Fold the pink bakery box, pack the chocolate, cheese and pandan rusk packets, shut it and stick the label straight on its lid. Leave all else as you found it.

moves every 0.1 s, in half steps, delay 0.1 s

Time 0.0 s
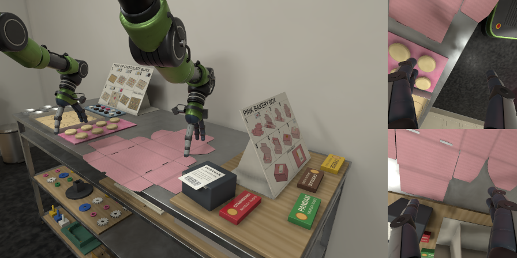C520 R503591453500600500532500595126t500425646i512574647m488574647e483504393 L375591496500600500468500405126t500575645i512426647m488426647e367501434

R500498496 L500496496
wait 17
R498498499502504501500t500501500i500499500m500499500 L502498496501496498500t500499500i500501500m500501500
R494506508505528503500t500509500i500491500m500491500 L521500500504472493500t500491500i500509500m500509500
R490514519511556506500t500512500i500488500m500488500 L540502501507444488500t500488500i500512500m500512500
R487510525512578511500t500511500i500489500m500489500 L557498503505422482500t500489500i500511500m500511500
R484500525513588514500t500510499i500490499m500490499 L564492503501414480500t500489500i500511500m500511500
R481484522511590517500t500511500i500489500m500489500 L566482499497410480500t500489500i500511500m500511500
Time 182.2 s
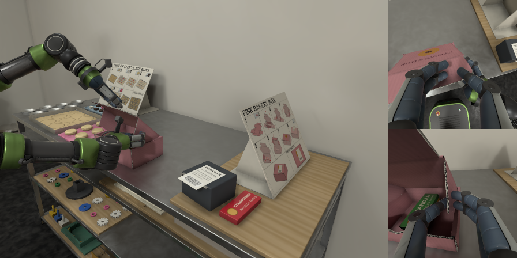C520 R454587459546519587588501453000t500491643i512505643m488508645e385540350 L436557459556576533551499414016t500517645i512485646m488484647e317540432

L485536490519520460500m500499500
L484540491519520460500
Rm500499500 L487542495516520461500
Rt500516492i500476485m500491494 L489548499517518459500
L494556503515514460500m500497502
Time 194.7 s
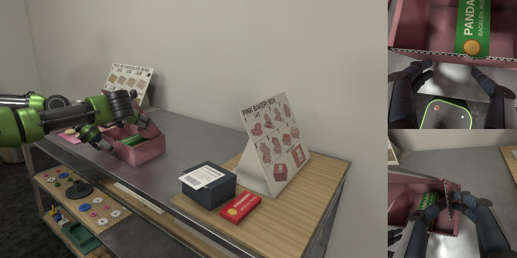C520 R457577464538555574588504452000t500490644i512504644m488505643e389539355 L419607470527583549580509440072t500545646i512455647m488456647e308540430

L495494493
L486488483501500498500
L482468479501498498500
L485442485505496496500i500499500
L494420494506494497500
L504408502509494496500
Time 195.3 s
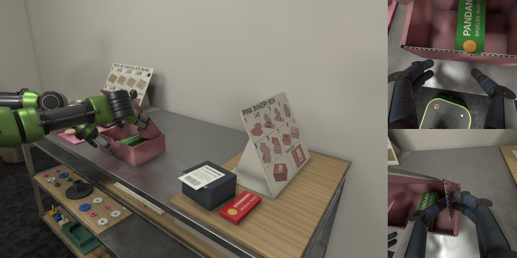C520 R457577464538555574588504452000t500490644i512504644m488505643e389539355 L417601468528581551581509441071t500545646i512457647m488456647e305540429

L519418508509494496500
L538444514
L558470520
L568492521503498499500
L559500518
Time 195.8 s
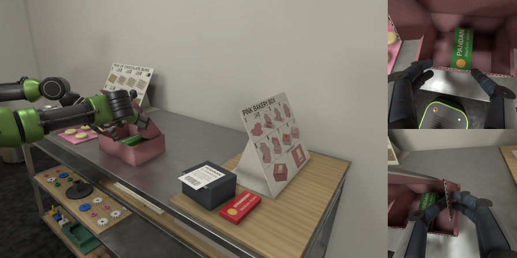C520 R457577464538556574588504452000t500490644i512504644m488505643e389539355 L423588470528579555583510444072t500545646i512456647m488456647e308540430

L538502509
hold
hold
hold
hold
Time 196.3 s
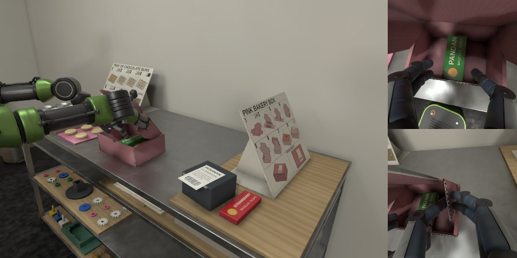C520 R457577464538555574588504452000t500490644i512504644m488505643e389539355 L430589472528578556583510445072t500545646i512456647m488456647e315540431

L506516510500502500500
L515532519
L522546527
L524548531
L521550532
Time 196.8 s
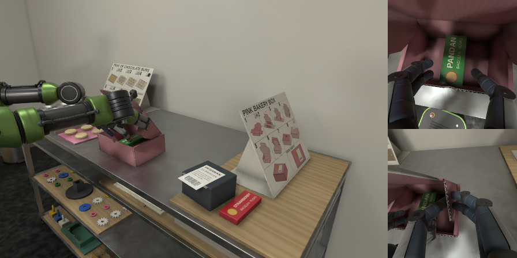C520 R457577464538556574588504452000t500490644i512504644m488505643e389539355 L433594475528578556582510444072t500545646i512456647m488456647e318540432

L522548530
L519546528
L518542526
L513536523
L512530520
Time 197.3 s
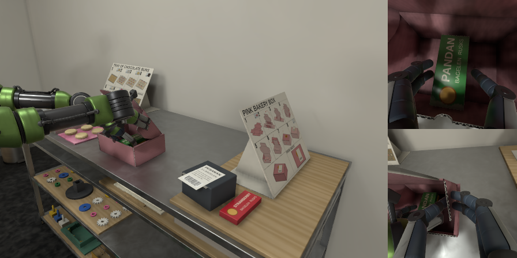C520 R457577464538556574588504452000t500490644i512504644m488505643e389539355 L437604482528578556582510444072t500545646i512456647m488456647e326538435

L508528518
L509526516
hold
hold
hold
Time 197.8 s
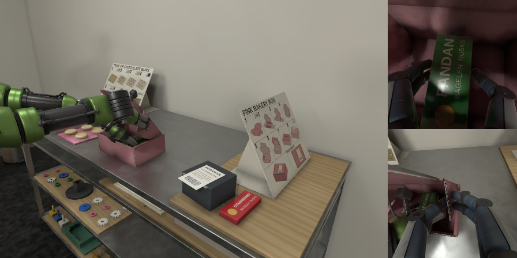C520 R457577464538556574588504452000t500490644i512504644m488505643e389539355 L439609485528578556582510444071t500545646i512456647m488456647e331537437

L497502501
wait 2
L498500499t500492500i500508500m500508500
L498498499t500498500i500502500m500502500
Lt500494500i500504500m500504500
Lt500493499i500505500m500505500
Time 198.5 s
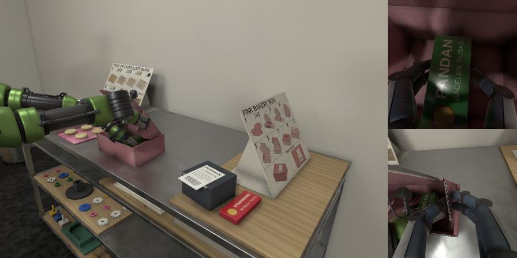C520 R457577464537556574588504452000t500490644i512504644m488505643e389539355 L439609485528578555582510444064t500541646i512460647m488460647e331537437

hold
Lt500493499i500506499m500506499
Lt500494499i500507499m500506499
Lt500494499m500506499
Lt500494500
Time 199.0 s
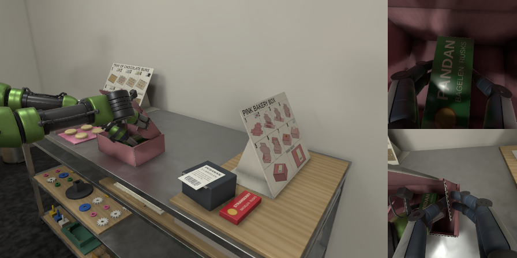C520 R457577464538556574588504452000t500490644i512504644m488505643e389539355 L439609485528578556582510444052t500535645i512466646m488465646e331537437

Lm500506500
hold
Lt500494499
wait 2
L501498503
L503496506
L505496507
L507496508
L507498508
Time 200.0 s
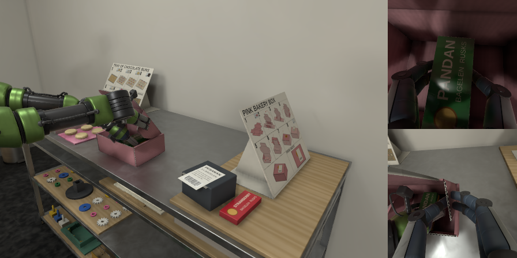C520 R457577464538555574588504452000t500490644i512504644m488505643e389539355 L440609486528578556582510444052t500534645i512466646m488465647e332537438

L507496508
L503496506
hold
hold
hold
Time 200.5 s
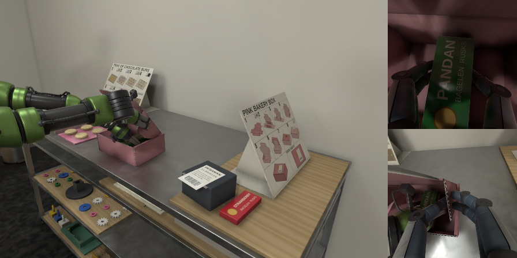C520 R457577464538555574588504452000t500490644i512504644m488505643e389539355 L441609487528578556582510444052t500534645i512466646m488465647e333536438

hold
Lt500497500i500502500m500503500
Lt500501500i500501500m500501500
Lt500502500i500499500m500499500
Lt500503500i500497500m500497500
Lt500503500i500496500m500496500
Lt500508500i500492500m500492500
Li500494500m500494500
hold
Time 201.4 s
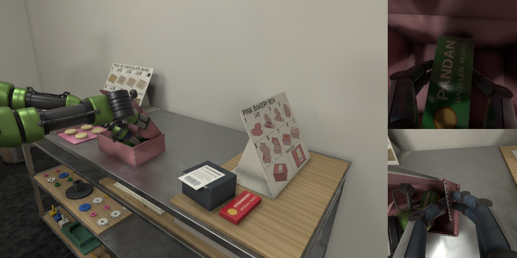C520 R457577464538555574588504452000t500490644i512504644m488505643e389539355 L441609487528578556582511444061t500539645i512461646m488461647e333536438

hold
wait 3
L493494492
L485488481496500500500
L479478471
L475466466
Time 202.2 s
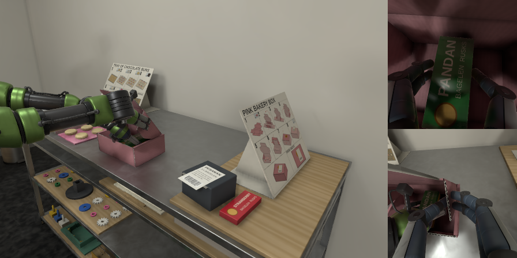C520 R457577464537556574588504452000t500490644i512504644m488505643e389539355 L440607486528578556582510444070t500544645i512458646m488457647e332537438

L472454463
L471444462
L469438461
L466436461
L465434459
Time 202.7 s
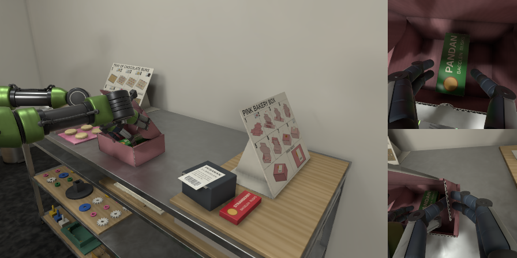C520 R457577464538556574588504452000t500490644i512504644m488505643e389539355 L435598478528579555582509444070t500544645i512458646m488457647e323539434

L464438460
L474456472
L483476484
hold
hold
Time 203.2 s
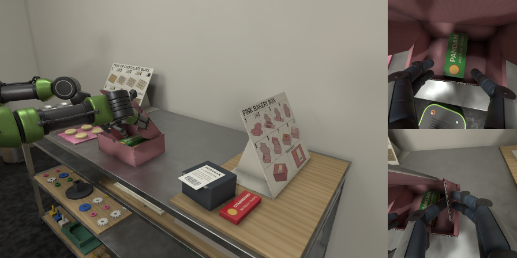C520 R457577464538555574588504452000t500490644i512504644m488505643e389539355 L430588473528579555582509444070t500544645i512458646m488457647e315540431

hold
L498498499
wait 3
L499498497
hold
hold
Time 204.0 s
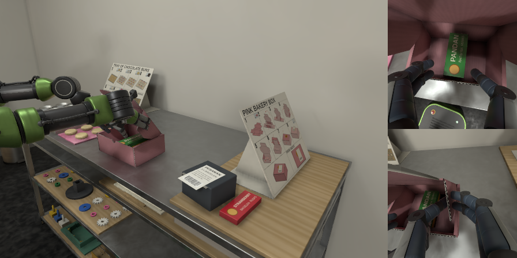C520 R457577464538556574588504452000t500490644i512504644m488505643e389539355 L430588472528579555582509444070t500544645i512458646m488457647e315540431

L498498499
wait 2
L472488489514496494500t500491500i500509500m500508500
L448480479525494486500t500488500i500512500m500512500
L428478477533500477500t500488500i500512500m500512500
L425478487532510470500t500488500i500512500m500512500
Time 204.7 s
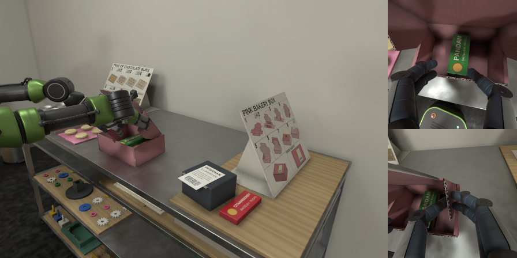C520 R457577464537556574588504452000t500490644i512504644m488505643e389539355 L425586471530573562584511447053t500535645i512466646m488465647e311540430

L428486500528520469500t500488500i500512500m500513500
L434492508523526469500t500488500i500512500m500513500
L444496515520528472500t500494498i500504499m500505498
L452498517516524475500t500498500i500502500m500503499
L456496519515522476500t500495499i500504499m500505499
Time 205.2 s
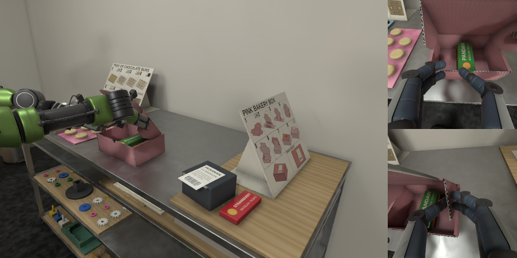C520 R457577464538556574588504452000t500490644i512504644m488505643e389539355 L413584471553554566576504435024t500520645i512480646m488480646e289538425

L463498526517520477500t500487496i500511497m500512497
L470498534519520476500t500499500i500501500m500500501
L479498543520520475500t500493498i500506499m500505499
L489498558520518475500t500506503i500496502m500495502
L504496568519514476500t500505502
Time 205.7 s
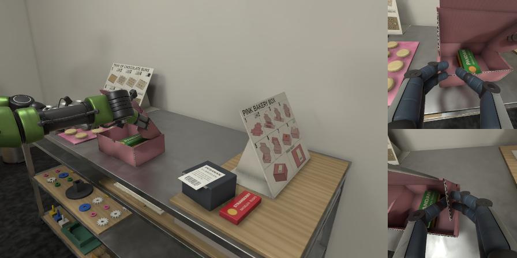C520 R457577464538556574588504452000t500490644i512504644m488505643e389539355 L406584478569537562566501425010t500513643i512486645m488486645e284536417

L519496569514508483500
L529496563
L536498556
L535498548
L523500533
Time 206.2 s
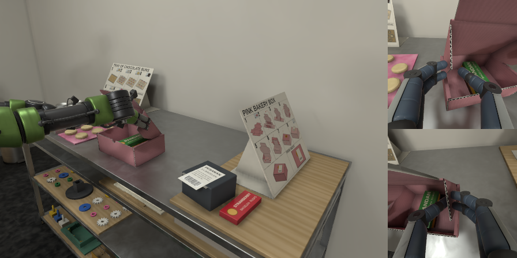C520 R457577464538556574588504452000t500490644i512504644m488505643e389539355 L411584491575526560562500422020t500519645i512482646m488482647e295539419

hold
hold
hold
Lt500499500i500501500m500501500
Lt500495500i500505500m500505500
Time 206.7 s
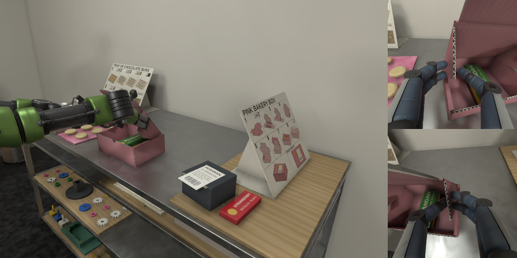C520 R457577464538556574588504452000t500490644i512504644m488505643e389539355 L414584494575526560562500422020t500519645i512482646m488482647e299539422

hold
Lt500495500i500505500m500505500
Lt500495500i500505500m500505500
Lt500495500i500505500m500505500
Lt500495500i500500499m500505500
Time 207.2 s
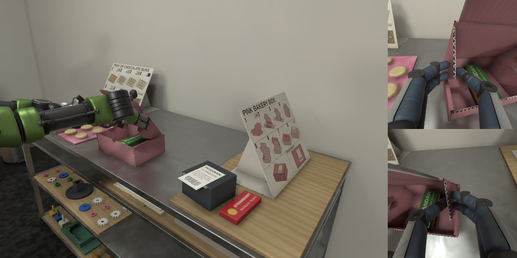C520 R457577464538556574588504452000t500490644i512504644m488505643e389539355 L414584494575526561563500422007t500512645i512488647m488488647e299539422

Lt500495500i500499500m500500499
Lt500497500i500501500m500501500
Lt500494497i500508498m500507497
Lt500486492i500515494m500515494
Lt500479486i500520490m500521490
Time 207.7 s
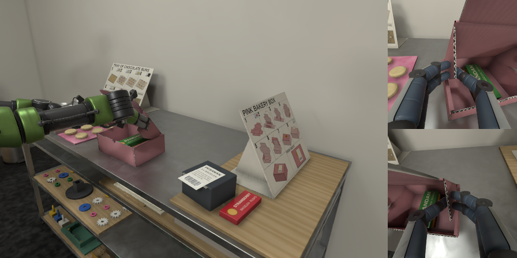C520 R457577464538556574588504452000t500490644i512504644m488505643e389539355 L414584494575526561563500422000t500507645i512489647m488490647e299539422

Li500519491
hold
Lt500480488
hold
R496502498504498497500 L499502497504500497500
R496508498505498496500 L499508497506500497500
R496512495507500495500 L499512497507500495500
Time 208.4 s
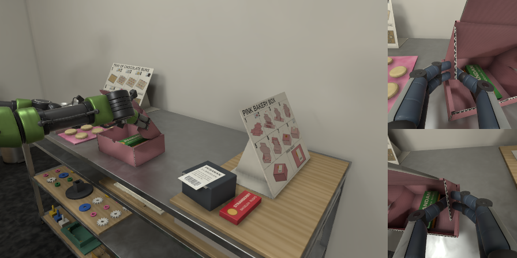C520 R457577464538555574588504453000t500490644i512504644m488505643e389539355 L414584494575525561563500422000t500506644i512490646m488491646e299539422

R497512496508500493500 L499512497507502495500
R496514495508500493500 L499514497508502493500
R497512496506500492500 L499512497507502495500
R496508498 L498510499505500496500
hold
